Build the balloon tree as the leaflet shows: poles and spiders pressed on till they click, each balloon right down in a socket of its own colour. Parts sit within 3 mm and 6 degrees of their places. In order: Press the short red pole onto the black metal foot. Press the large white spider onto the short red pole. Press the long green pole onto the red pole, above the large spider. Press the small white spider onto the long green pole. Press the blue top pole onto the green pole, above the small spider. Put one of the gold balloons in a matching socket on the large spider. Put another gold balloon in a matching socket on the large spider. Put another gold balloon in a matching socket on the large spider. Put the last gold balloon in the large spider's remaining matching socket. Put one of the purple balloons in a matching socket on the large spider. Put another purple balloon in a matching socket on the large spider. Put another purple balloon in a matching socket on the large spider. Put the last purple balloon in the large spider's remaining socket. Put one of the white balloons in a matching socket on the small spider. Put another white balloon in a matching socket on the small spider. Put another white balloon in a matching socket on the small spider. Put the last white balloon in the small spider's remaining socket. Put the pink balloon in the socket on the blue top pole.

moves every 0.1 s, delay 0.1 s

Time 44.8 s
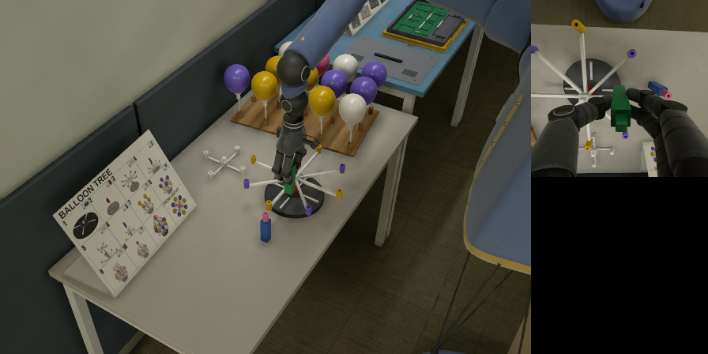C542 R519798601498600498446497416017t500480675i515519678m485519677e587661672

R510484541499499500500e532489519
R509492535
R505499522500499500500
R503506510
R501506502
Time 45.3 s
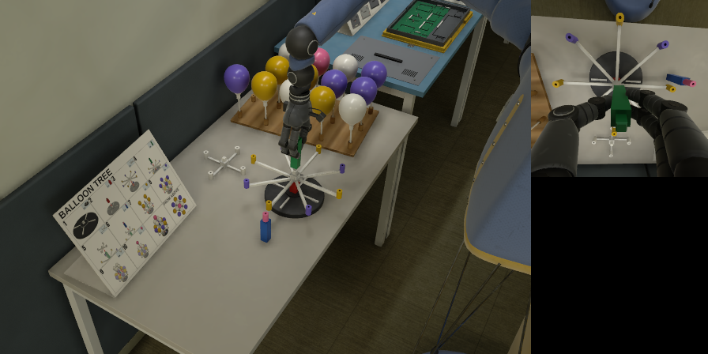C542 R522795617498600497448496415017t500480675i515519678m485519677e599659679

hold
R501498499501500500500
R501498499
hold
R500502498501502499500
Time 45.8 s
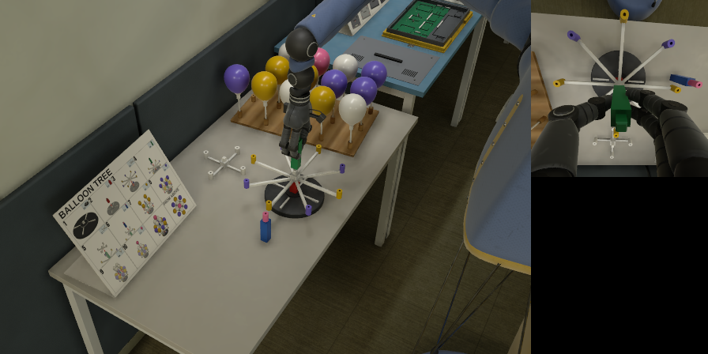C542 R522796618498600498447497415017t500480675i515519678m485519677e599659679

R500504497501504499500
R499506497
R500505498
R501505499
R501505499
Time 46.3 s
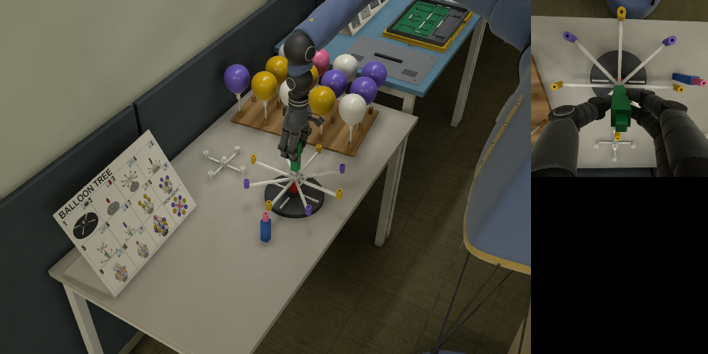C542 R522799617499600498445498417017t500480675i515519678m485519677e597661678

hold
hold
hold
hold
R501505498
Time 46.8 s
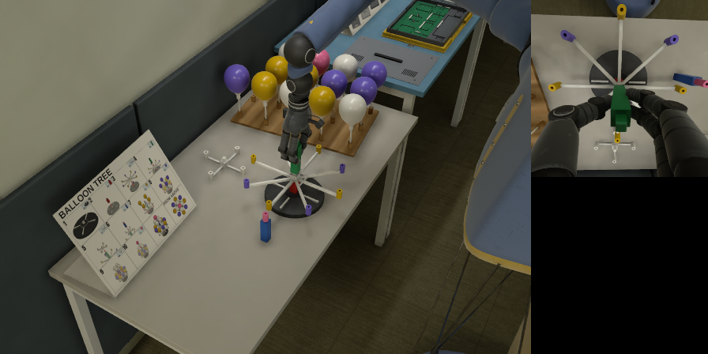C542 R522801617499600498445498417017t500480675i515519678m485519677e597662678

R501511498
R501513499
R501511499e496505498
R501511499e496505498
Re498508499
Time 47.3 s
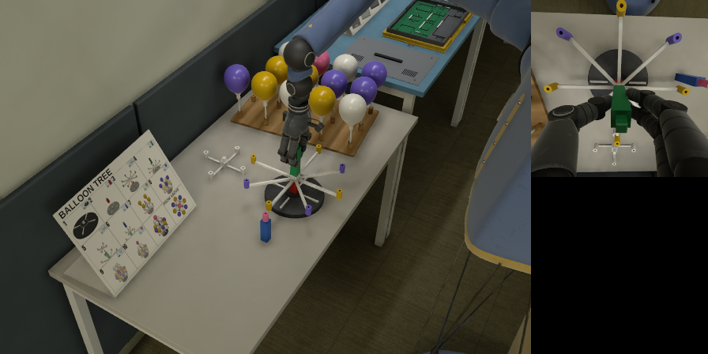C542 R522803617499600498445498417016t500480675i515519677m485519677e596663677

hold
hold
R502506499
R502501499
R502498499
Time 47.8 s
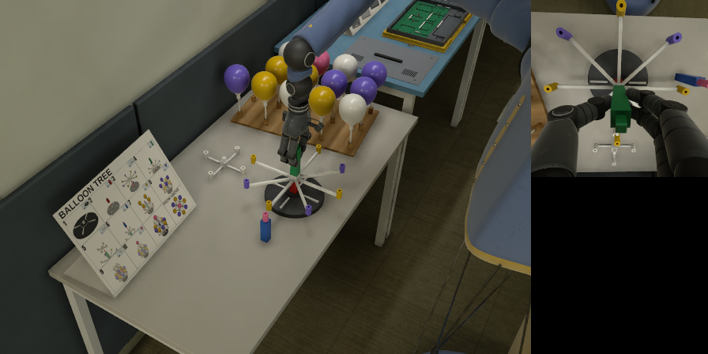C542 R522803617499600498445498417016t500480675i515519678m485519677e596663678

R502496499
R502496499
hold
hold
R501496499t500514495i500488496m500489496
R501495499t500500499i500499500m500499500
